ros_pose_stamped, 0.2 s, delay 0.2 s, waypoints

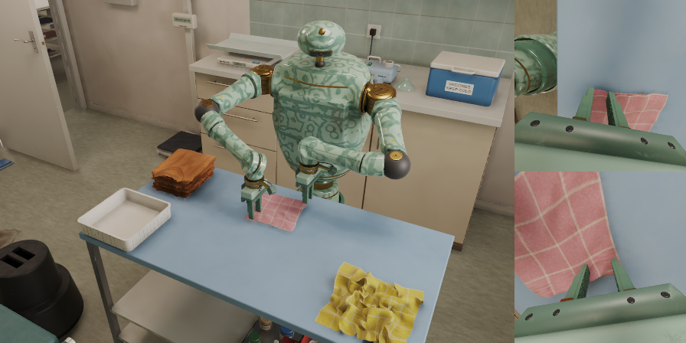R 477 -60 15, 0 1 -100, 100 0 0, 40. L 350 90 50, -1 0 -100, 100 -3 -1, 24. Base. Camera 1613 611 1001, -74 -43 -52, -49 87 -2
right_pose: {position: {x: 0.4767, y: -0.0604, z: 0.0149}, orientation: {x: -0.707, y: -0.707, z: -0.004, w: 0.001}}
right_gripper: {position: 0.0400}
left_pose: {position: {x: 0.3496, y: 0.0901, z: 0.0504}, orientation: {x: -0.718, y: -0.696, z: 0.003, w: 0.003}}
left_gripper: {position: 0.0240}
base: {forward: 0.0000, left: 0.0000, turn_left: 0.000}

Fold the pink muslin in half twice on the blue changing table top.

right_pose: {position: {x: 0.4762, y: -0.0616, z: 0.0130}, orientation: {x: -0.708, y: -0.706, z: 0.002, w: 0.002}}
left_pose: {position: {x: 0.3612, y: 0.0649, z: 0.0276}, orientation: {x: -0.701, y: -0.713, z: 0.004, w: 0.005}}
left_gripper: {position: 0.0200}
base: {forward: 0.0004, left: 0.0000, turn_left: 0.000}
